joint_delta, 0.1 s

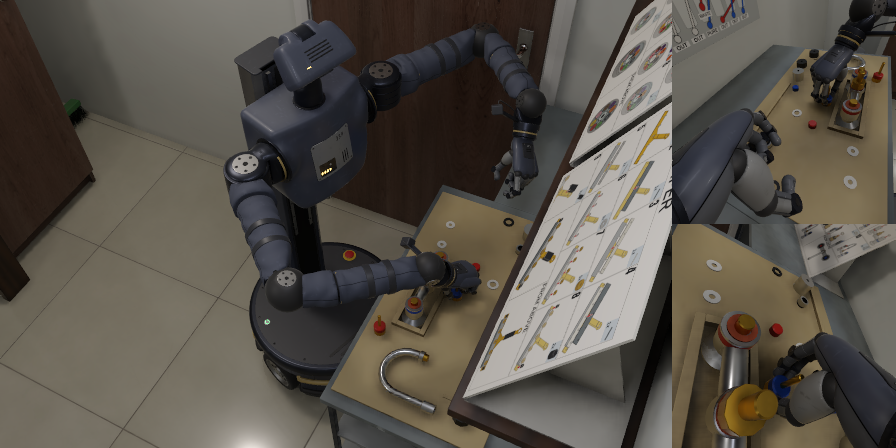R joints 87 28 -93 90 102 -50 -24, 540 3 33, 1 0 -100, 17 98 0, 22, tips 15 27 125, 24 64 126, 6 65 125, -9 40 59, -21 40 53. L joints 88 80 -82 113 117 -56 8, 457 252 140, -23 -44 -87, -88 47 0, 25, tips 16 -19 106, 16 -75 108, 6 -43 74, -10 -40 66, -21 -39 59. Torso joints 619. Base. Camera 1143 -833 1556, -49 40 -77, 69 73 -7

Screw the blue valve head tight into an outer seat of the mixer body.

R513504514503515477492485t501515496i498491498m500494498r500501498l500500500 L500501500501500500500501t500500500i500500500m500500499r500500499l500500500 B500500500
